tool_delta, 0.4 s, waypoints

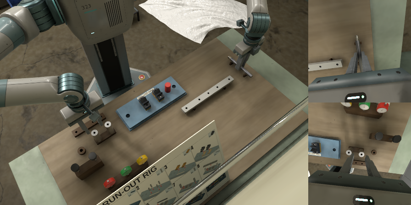R -256 836 384, 0 100 0, -81 0 -59, 45. L 370 936 730, 0 100 0, 81 0 58, 16. Base. Camera 977, -3 87 50, 100 4 0

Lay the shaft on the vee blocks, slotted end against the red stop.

R500500500500500501500 L509458467500500518492 B500500500
